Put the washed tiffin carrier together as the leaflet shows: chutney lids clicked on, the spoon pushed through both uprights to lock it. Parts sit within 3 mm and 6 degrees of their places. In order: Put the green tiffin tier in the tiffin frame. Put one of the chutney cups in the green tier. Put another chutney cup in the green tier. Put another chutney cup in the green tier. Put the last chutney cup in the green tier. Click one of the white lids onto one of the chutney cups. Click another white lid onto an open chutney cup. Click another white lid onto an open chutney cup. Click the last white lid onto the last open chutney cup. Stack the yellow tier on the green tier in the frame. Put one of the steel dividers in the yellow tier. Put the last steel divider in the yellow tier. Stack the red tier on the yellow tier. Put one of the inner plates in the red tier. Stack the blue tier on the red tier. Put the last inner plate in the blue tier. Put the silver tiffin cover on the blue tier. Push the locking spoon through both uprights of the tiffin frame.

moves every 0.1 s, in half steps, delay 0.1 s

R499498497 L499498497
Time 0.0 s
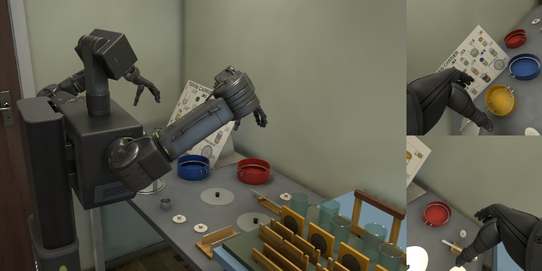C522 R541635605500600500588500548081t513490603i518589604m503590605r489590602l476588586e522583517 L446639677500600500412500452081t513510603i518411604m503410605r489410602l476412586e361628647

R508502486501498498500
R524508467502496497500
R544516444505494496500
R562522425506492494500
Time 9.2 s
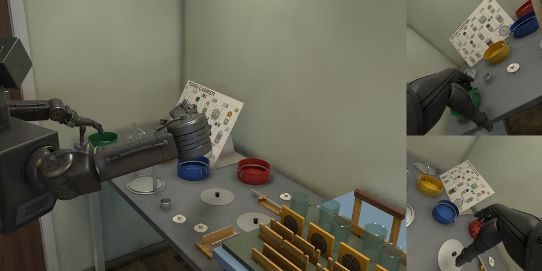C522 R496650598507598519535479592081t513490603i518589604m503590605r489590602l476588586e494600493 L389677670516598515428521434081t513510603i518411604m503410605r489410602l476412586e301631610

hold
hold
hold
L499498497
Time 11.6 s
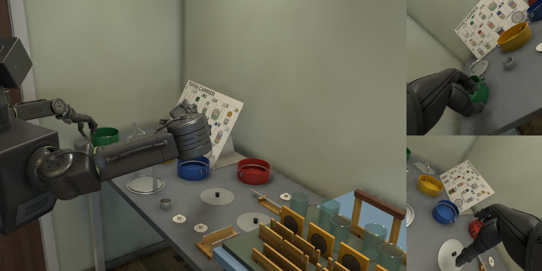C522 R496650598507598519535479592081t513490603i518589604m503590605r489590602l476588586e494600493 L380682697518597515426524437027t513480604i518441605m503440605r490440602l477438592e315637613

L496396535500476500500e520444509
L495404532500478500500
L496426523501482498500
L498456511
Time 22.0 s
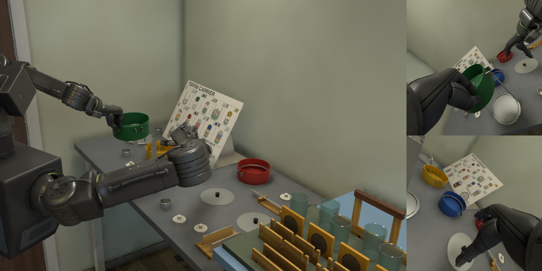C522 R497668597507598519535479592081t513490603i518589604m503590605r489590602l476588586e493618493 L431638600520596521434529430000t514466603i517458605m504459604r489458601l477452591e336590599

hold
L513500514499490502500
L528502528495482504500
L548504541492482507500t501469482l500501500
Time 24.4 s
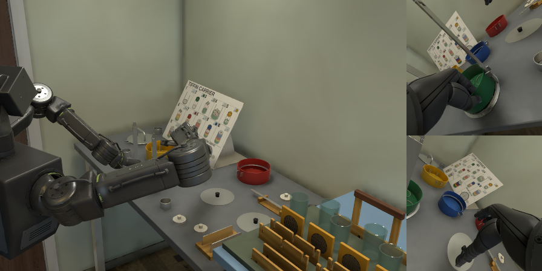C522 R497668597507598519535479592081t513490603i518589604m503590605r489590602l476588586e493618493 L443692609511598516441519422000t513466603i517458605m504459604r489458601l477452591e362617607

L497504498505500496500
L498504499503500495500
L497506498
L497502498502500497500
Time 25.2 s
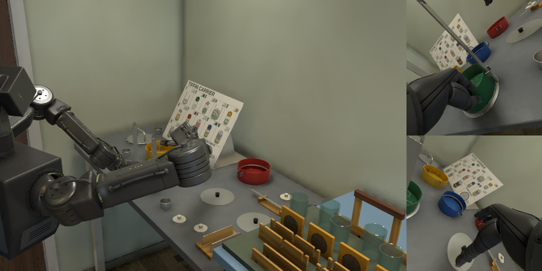C522 R497668597507598519535479592081t513490603i518589604m503590605r489590602l476588586e493618493 L443694609514597519442523422000t513466603i517458605m504459604r489458601l477453592e361618608

Lt500492497i500506498m500501499r500501500
Lt500501500i500499500m500499500r500499500l500499500
Lt500501500r500499500l500498500
Lt500501500i499499500m500498500r500498500
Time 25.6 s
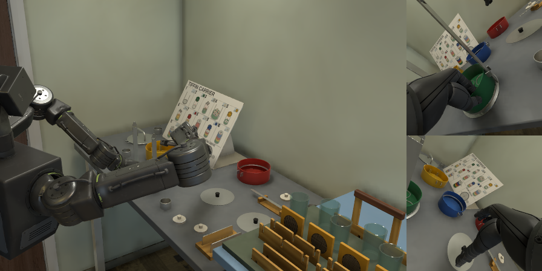C522 R497668597507598519535479592081t513490603i518589604m503590605r489590602l476588586e493618493 L443694609514597519442523422000t514468604i518457606m503458604r489458602l477452592e361618608

Lt500501500i500495501m500497500r500497500l500497500
Lt499505500i500492500m500493501r500493500l500494500
Lt499512500i500484499m500487501r500492500l501492500
Li500485499m500488501r500488500l500492500
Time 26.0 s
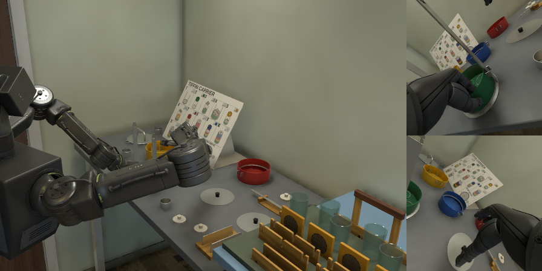C522 R497668597507598519535479592081t513490603i518589604m503590605r489590602l476588586e493618493 L443694609514597519442523422006t513472604i517453606m503454604r490453601l477448592e362619607

Lt500506500i500491499m500491501l500494500
Lt500501500i500498500
Lt500499500r500497501
L497494501
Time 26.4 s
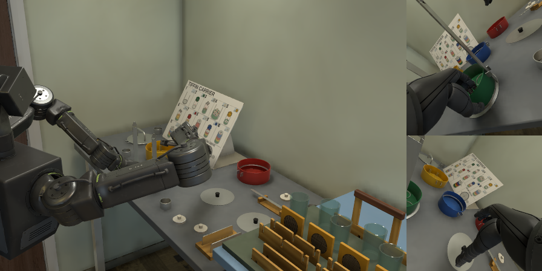C522 R497668597507598519535479592081t513490603i518589604m503590605r489590602l476588586e493618493 L443694609514597519442523422025t513480604i517442605m503443605r489443602l477440592e362619607

R499490502 L497474501
R501484503 L497450498
L497438498e486460492
L497442498
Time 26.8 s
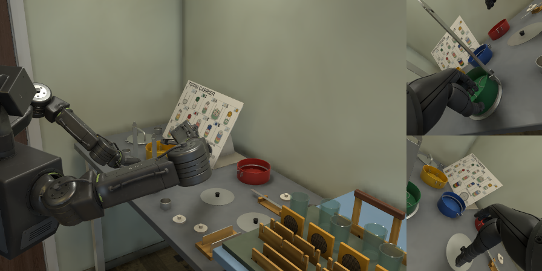C522 R497666598507598519534479592081t513490603i518589604m503590605r489590602l476588586e493618493 L443689609514597519442523422025t513479604i517442605m503443605r489442602l477440592e360617607

R498496499 L498462499
hold
L497494501
hold
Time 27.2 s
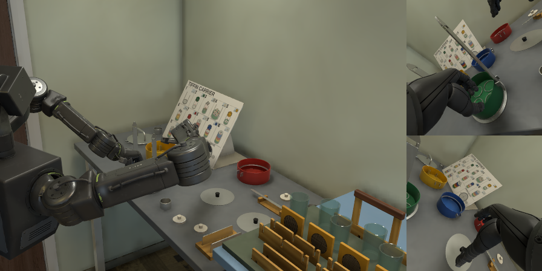C522 R497666598507598519535479592081t513490603i518589604m503590605r489590602l476588586e493617493 L443683609514597519441523422025t513479604i517442605m503443605r489442602l477440592e359611606

hold
hold
hold
hold
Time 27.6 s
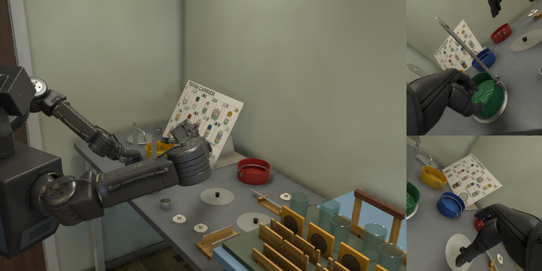C522 R497666598507598519535479592081t513490603i518589604m503590605r489590602l476588586e493617493 L442682609514597519442523422025t513479604i517442605m503443605r489442602l477440592e358611606

R496498500
hold
hold
hold
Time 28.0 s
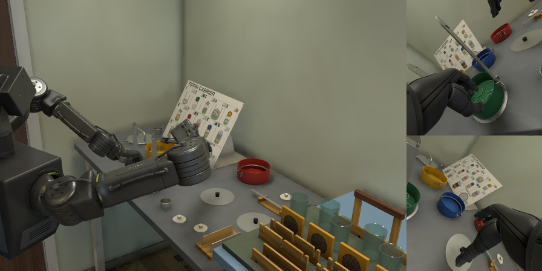C522 R497666598507598519535479592081t513490603i518589604m503590605r489590602l476588586e493617493 L443683609514597519442523422025t513479604i517442605m503443605r489442602l477440592e358611606

hold
Lt500503501i501496501m500498500r500501499
Lt500512502i501486502m500490502r501510494l501505499
Lt500523501i502477501m501479502r501522480l503517491
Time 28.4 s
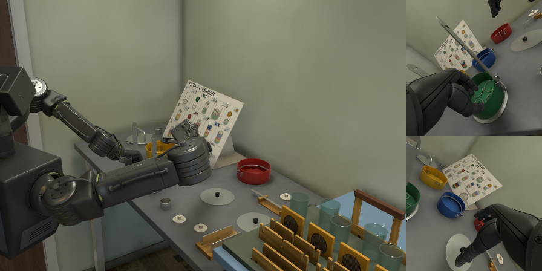C522 R497666598507598519535479592081t513490603i518589604m503590605r489590602l476588586e493617493 L443683609514597519442523422028t513481605i518440606m503442605r489442602l477440592e358611606

Lt500527499i502476499m502473500r502524462l506528473
Lt500520497i501483497m502477498r500515464l504522465
Li501490497r500502476l502509471
Lt500504499r501499491l500500483
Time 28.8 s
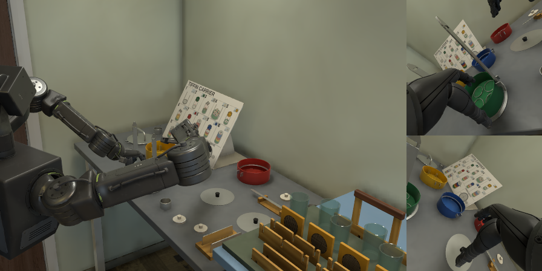C522 R497666598507598519535479592081t513490603i518589604m503590605r489590602l476588586e493617493 L443683609514597519442523422081t513509604i520414605m505413606r491468563l482469562e358611606

Ll500499495
Lr501500498l500500498
Lt500496501i500503501m500501500r500500497l500500498
L500500477497506501500t500489501i500511501m500507500
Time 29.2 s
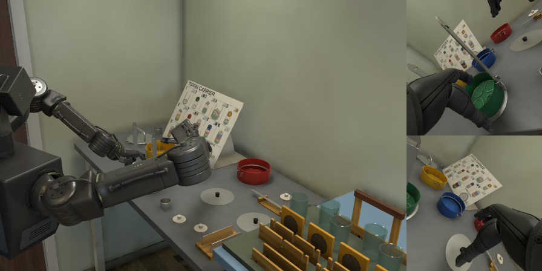C522 R497666598507598519535479592081t513490603i518589604m503590605r489590602l476588586e493617493 L443683609514597519442523422081t512511603i520411604m505410605r492466557l482468552e358611606

L504500445492512502500t500489501i500516501m500512500
L524500419487520502500t500487500i500513500m500512500
L552500410482528503500t500488500i500512500m500512500e535528495
L584502424480532502500t500487500i500513500m500512500e553538489
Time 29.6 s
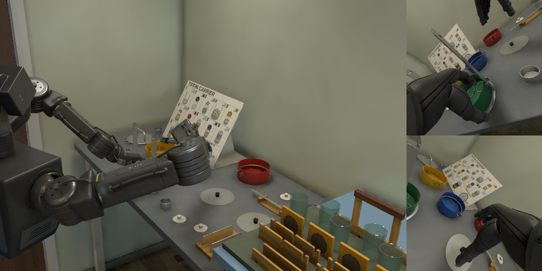C522 R497666598507598519535479592081t513490603i518589604m503590605r489590602l476588586e493617493 L445683600514598513435519426060t513497604i520426605m505422605r491466555l482467550e360611606

L609504443478532501500t500486500i500513500m500512500e567542481
L620506461478530501500t500487500i500512500m500512500
L619512470481530501500t500489500i500510500m500512500
L594526478485522498500t500491500i500505500m500512500
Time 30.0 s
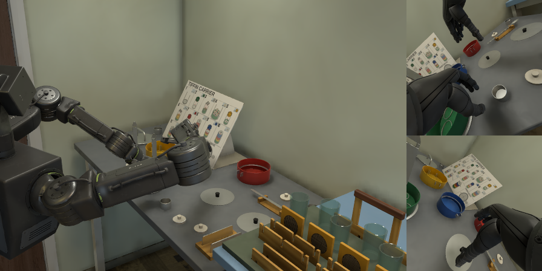C522 R497666598507598519535479592081t513490603i518589604m503590605r489590602l476588586e493617493 L464684590512599498422508438030t513481605i520442605m505437605r491466555l482467550e371618602

L559544486492512498500t500497500i500504500m500505500
L526540494t500499500i500501500m500502500
L508526498t501491497i499506498m500504498r500500499l500500499
Lt500499500i500501500m500501500r500499500l501500500
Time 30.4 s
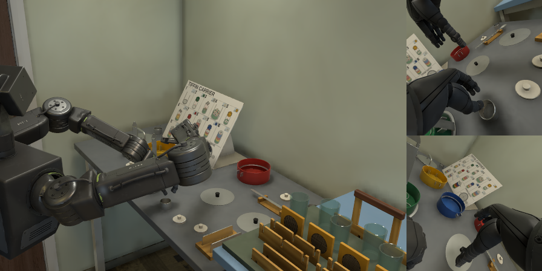C522 R497666598507598519535479592081t513490603i518589604m503590605r489590602l476588586e493617493 L475690587512599492418505444018t513476605i520446605m505445605r491466555l482467550e380626598

Lt501491498i499505499m500505499r500500499l501500499
Lt501485495i499507498m500507497r500500498l501500498
Lt500503501i500498501m500500501r500500501l500500501
L496512502r500500501l500500501
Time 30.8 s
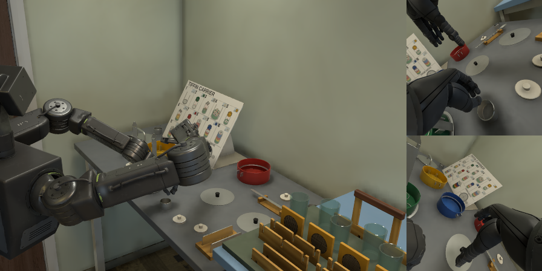C522 R497666598507598519535479592081t513490603i518589604m503590605r489590602l476588586e493617493 L475691587512599492418506444000t514464601i519453604m505451603r492466554l482467549e380627598

L496532502498500499500t499511503e501536505
L498546503e500554507
L498546503e501554505
L497532501e501538503
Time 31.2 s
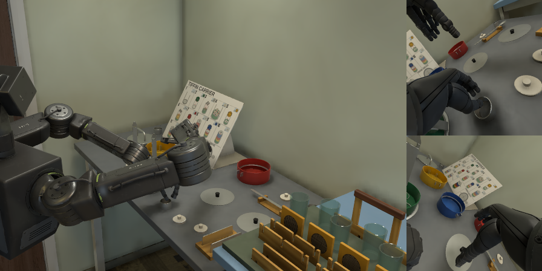C522 R497666598507598519535479592081t513490603i518589604m503590605r489590602l476588586e493617493 L475697587512599491418505444015t513474604i520447606m505447606r492466555l482467550e380632599

hold
hold
hold
hold
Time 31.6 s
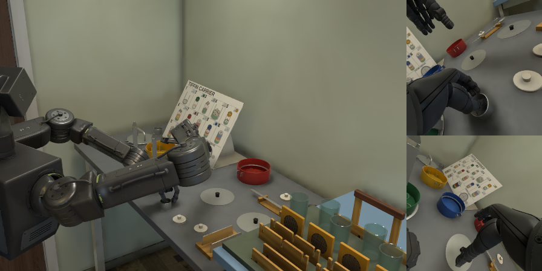C522 R497666598507598519535479592081t513490603i518589604m503590605r489590602l476588586e493618493 L475700587512599491418505444015t513474604i520447606m505447606r492466555l482467550e380636600

Lt500496500i500505499m500505499
Lt500495500i500506499m500506499
Li500506500m500506500
Lt500496500i500504500m500505500
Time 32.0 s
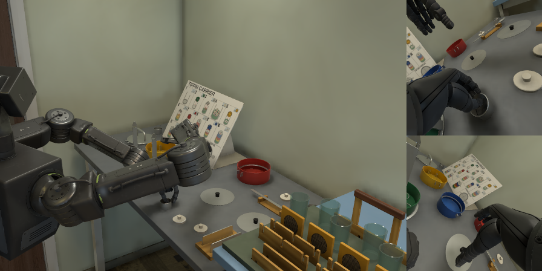C522 R497666598507598519535479592081t513490603i518589604m503590605r489590602l476588586e493618493 L475700588512599491418505444007t513471604i520451605m505452605r492466555l482467550e380636600

Lt500496500i500504500m500505500
Lt500496500i500505500m500505500
L494492499t500496500
L480470498t500498499i500501499m500501499
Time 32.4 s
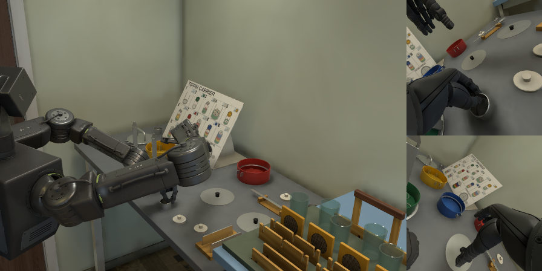C522 R497666598507598519535479592081t513490603i518589604m503590605r489590602l476588586e493618493 L475700588513599491418505444000t513467605i520456606m505457606r492466555l482467550e380636600

L459452495t501491496i499503497m499503497r500500499l500500499
L424450491500498500500t502484493i498506497m499506496r500500497l500500498
R496498500500500500500 L397460491t502482493i498507497m499508496l501500498
L380466500499496502500t502485493l501500498e411464546
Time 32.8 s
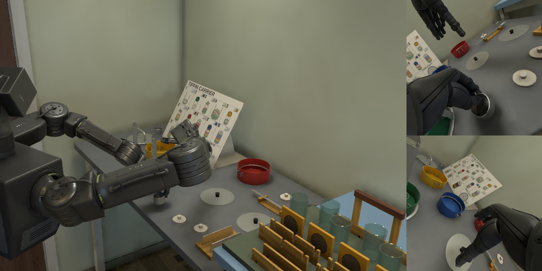C522 R497666598507598519535479592081t513490603i518589604m503590605r489590602l476588586e493618493 L467693587513599492418506443000t513465604i520456605m505457605r492466554l482467549e375632603

L378468515t501486494i498509496r500500498l501499498e402464542
L385470540499496502500r500500498e392468539
L397472563r500500498l500500498e391476532
L420474583499496502500e401482524
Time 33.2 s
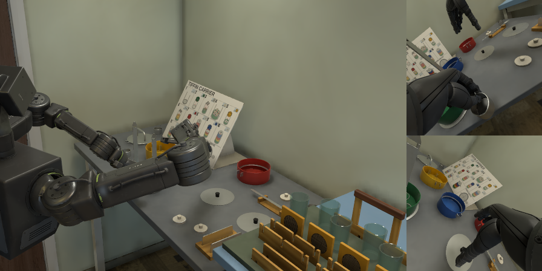C522 R497666598507598519535479592081t513490603i518589604m503590605r489590602l476588586e493618493 L447687590514599492419506441000t513465604i520456605m505458605r492466551l483466546e358626611

L449476593t501485494i497507497r500500498l500500498e425488514
L488482592e465494505
L521488584e503500499
L545494570r500499498l500499499e531502495
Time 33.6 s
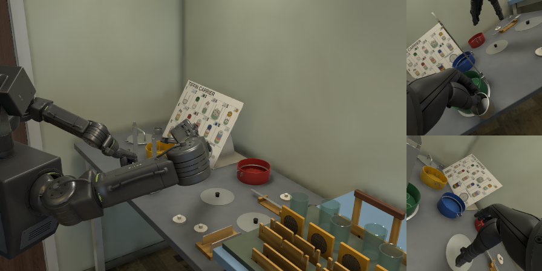C522 R497666598507598519535479592081t513490603i518589604m503590605r489590602l476588586e493618493 L439684606513599491420505440000t513465604i519456605m505458605r492467549l482467545e343623614

L556496555e546508492
L554496543
L542498531
L524498518
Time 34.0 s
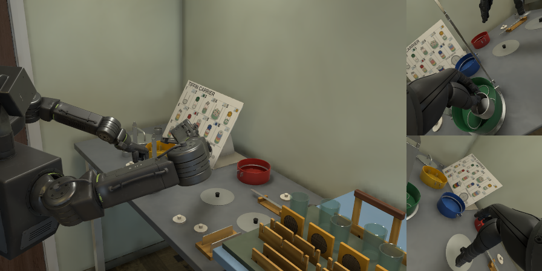C522 R497666598507598519535479592081t513490603i518589604m503590605r489590602l476588586e493618493 L449683616512599491420505440000t513465604i519456605m505458605r492466548l482466544e350624613

Lr500499499l500499499
hold
L498498499501498498500
hold
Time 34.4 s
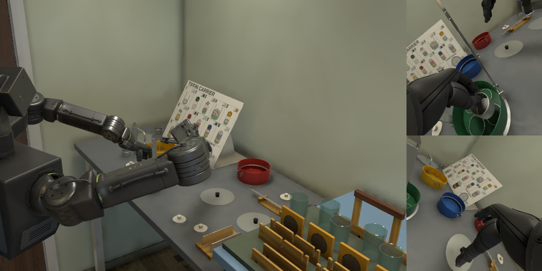C522 R497666598507598519535479592081t513490603i518589604m503590605r489590602l476588586e493618493 L451683618513599492420505440000t513465604i519456605m505458605r492465547l482465543e352625612

hold
hold
L498524496502502504500
L498550496504504509500
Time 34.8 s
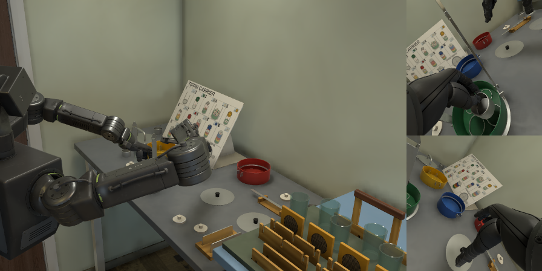C522 R497666598507598519535479592081t513490603i518589604m503590605r489590602l476588586e493618493 L451683618513599492420506440000t513465604i519456605m505458605r492465547l482465543e352625612

L499564497500504512500
L500560500496502511500
L498542499496500507500
L497526501
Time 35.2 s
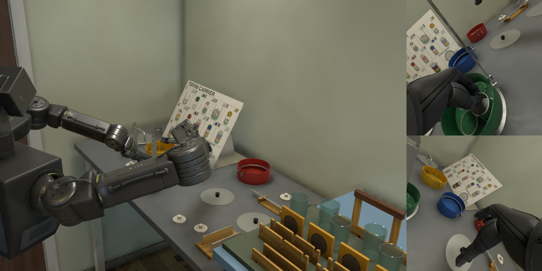C522 R497666598507598519535479592081t513490603i518589604m503590605r489590602l476588586e493618493 L451694618506599491419500441000t513465604i519456605m505458605r492465547l482465543e356629612

L497512501501500498500e505502499
L500506500504500493500e503498499
L500502500507500492500e497500501
L497502498508500491500t500486494m500507496r499499500
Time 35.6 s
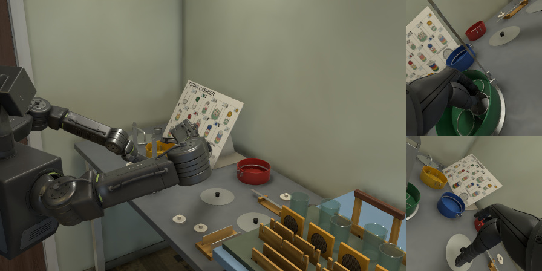C522 R497666598507598519535479592081t513490603i518589604m503590605r489590602l476588586e493618493 L451697618508599492419501441000t513465604i519456605m505458605r492465547l482465543e357630612

L495502497507500492500
L495502497504500493500
hold
hold
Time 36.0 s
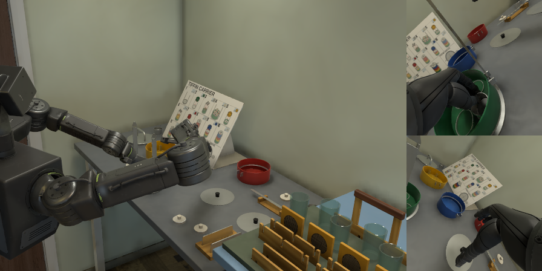C522 R497666598507598519535479592081t513490603i518589604m503590605r489590602l476588586e493617493 L451697618512599496419507441000t512465604i519456605m506458605r491464547l482465543e355631613

hold
Lt500489496i499506498m499505497
Lt500496499i500502499m500502499
Lt500501500i500499500m500499500
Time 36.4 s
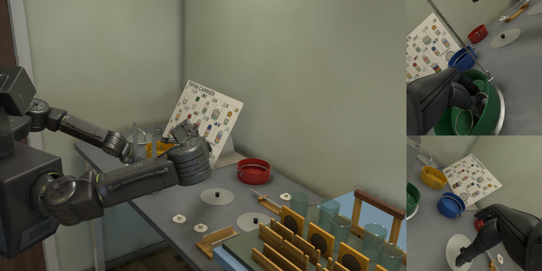C522 R497666598507598519535479592081t513490603i518589604m503590605r489590602l476588586e493617493 L451697618512599496419507441000t512465604i519456605m505458605r491464547l482465543e355632613

Lt500501500m500499500
Lt500502500i500498500m500498500
Lt500502500i500497500m500498500
Lt500505500i500495500m500493500r500501501l500501501
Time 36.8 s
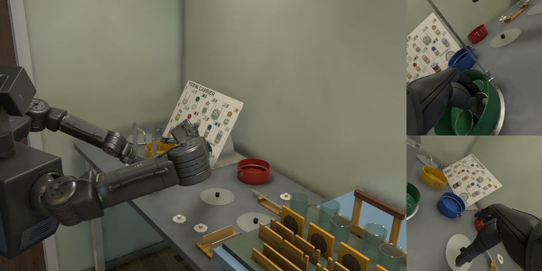C522 R497666598507598519535479592081t513490603i518589604m503590605r489590602l476588586e493617493 L451697618512599496419507441000t513468604i519454605m506456605r491464547l482465543e355632613

Lt500505500m500493500l500500502
Lr500502505l500501503
Li501498500r500501504l501502504
L497494498l501502504
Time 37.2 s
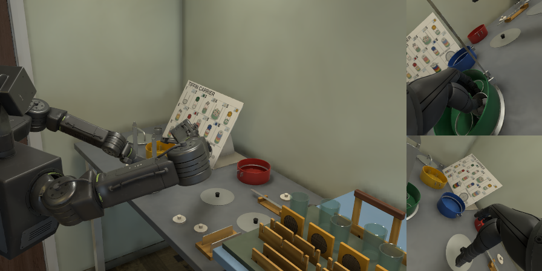C522 R497666598507598519535479592081t513490603i518589604m503590605r489590602l476588586e493617493 L451697618512599496419507441011t512473604i519450605m506449605r491466550l481466545e355632613

L497474498r500500502l500500503
L497450498l500500502
L490430494r500500502
L477424484
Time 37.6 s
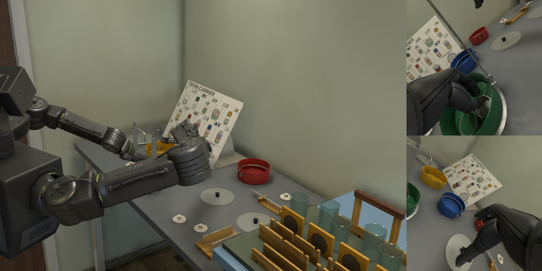C522 R497666598507598519535479592081t513490603i518589604m503590605r489590602l476588586e493617493 L451692618512599496419507441012t513473604i520448605m506448605r491466553l482467549e354630613

L448440465r500500502l501500501e454456503
L421464449e436466507
L398488461502500501500e416478509
L389496491503500502500r500500501
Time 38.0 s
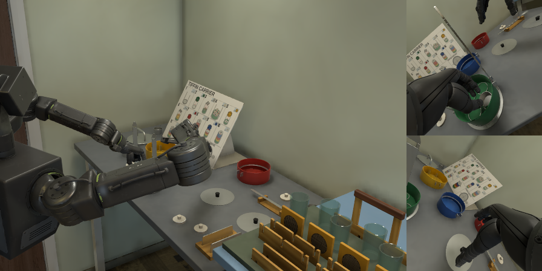C522 R497666598507598519535479592081t513490603i518589604m503590605r489590602l476588586e493617493 L442683612513599496419508441012t513473604i520448605m506448605r491466555l482467550e347623613

L402500538507500504500
L416502576509500505500
L432504602509500505500e431504499
L440502611510500503500e444502497
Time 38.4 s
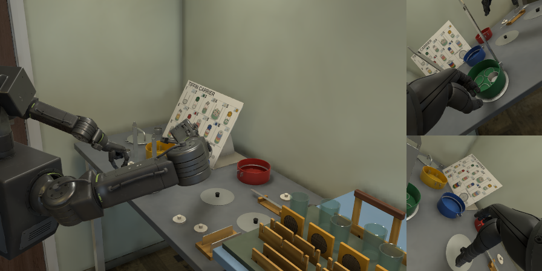C522 R497666598507598519535479592081t513490603i518589604m503590605r489590602l476588586e493618493 L425683619511599501419510442012t513473604i520448605m506448605r491466555l482467550e330622615

L447500615511500504500
L455500617511500504500
L465500621511500504500
L475500624512500503500
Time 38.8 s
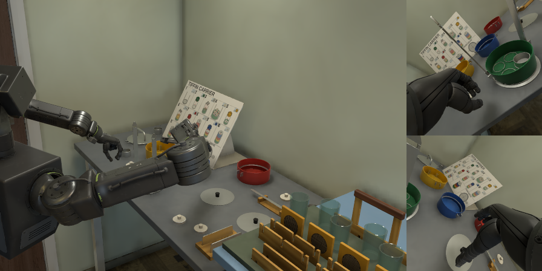C522 R497666598507598519535479592081t513490603i518589604m503590605r489590602l476588586e493617493 L417683640509599506419511443012t513473604i520448605m506448605r491466555l482467550e321623614

L485500625512500503500
L494500626512500503500e540514507
L502500624512500503500e555520509
L508500622512500503500e567528509
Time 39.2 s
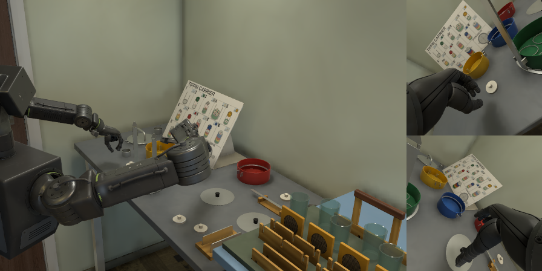C522 R497666598507598519535479592081t513490603i518589604m503590605r489590602l476588586e493617493 L414684662507599512418513444012t513473604i520448605m506448605r491466555l482467550e324625615

L510508619512498503500
L510518610512498503500
L508536578
L504546544
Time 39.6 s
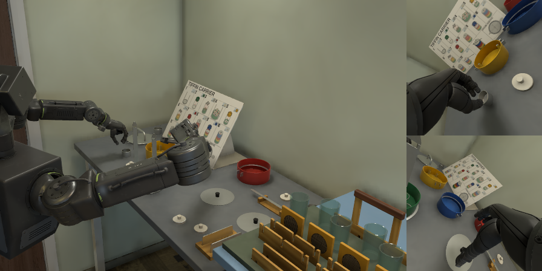C522 R497666598507598519535479592081t513490603i518589604m503590605r489590602l476588586e493617493 L415685683505598518418515444012t513473604i520448605m506448605r491466555l482467550e335631616

L501538514504500500500
hold
hold
L499500497
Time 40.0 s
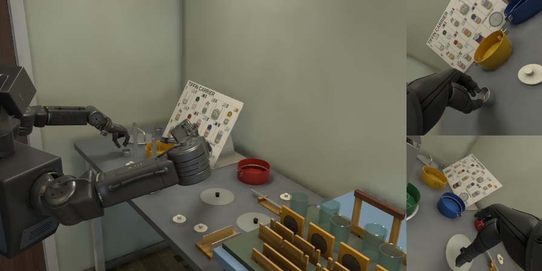C522 R497666598507598519535479592081t513490603i518589604m503590605r489590602l476588586e493617493 L416691687505598520418515445012t513473604i520448605m506448605r491466555l482467550e340637616

hold
hold
L499520497t500502500i500499500m500498500
L499538497
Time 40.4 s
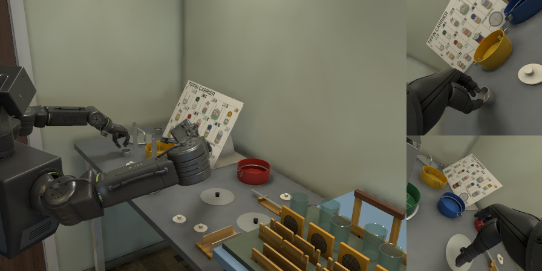C522 R497666598507598519535479592081t513490603i518589604m503590605r489590602l476588586e493617493 L416691687505598520418516445012t513473604i520448605m506448605r491466555l482467550e341638616

L499548497498498499500
L499542497i500499500
L498526496
L498512496
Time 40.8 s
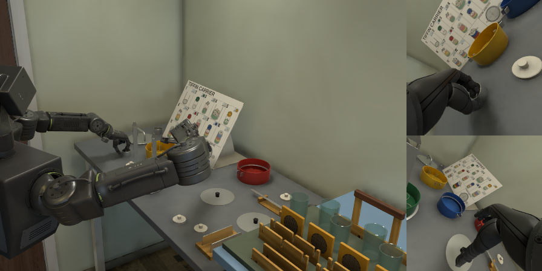C522 R497666598507598519535479592081t513490603i518589604m503590605r489590602l476588586e493617493 L416699687505598520419515444015t512475604i520447605m506446605r491466555l482467550e342642616

hold
hold
hold
hold
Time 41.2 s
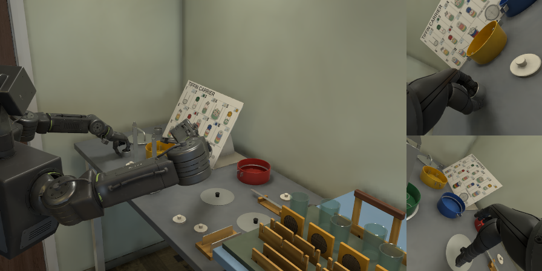C522 R497666598507598519535479592081t513490603i518589604m503590605r489590602l476588586e493617493 L416700687505598520419515444016t512475604i520447605m506446605r491466555l482467550e342643616

hold
L499498495
hold
hold
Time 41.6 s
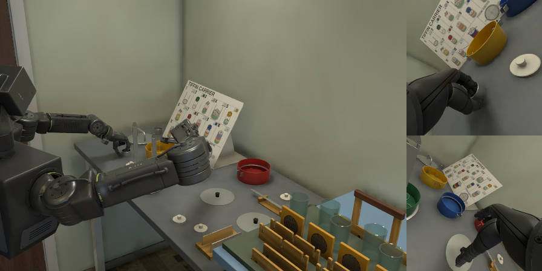C522 R497666598507598519535479592081t513490603i518589604m503590605r489590602l476588586e493617493 L416700687505598520419515444016t512475604i520447605m506446605r491466555l482467550e342643616

hold
Lt500498500i500502500m500502500
Lt500496500i500504500m500504500
Li500504500m500504500
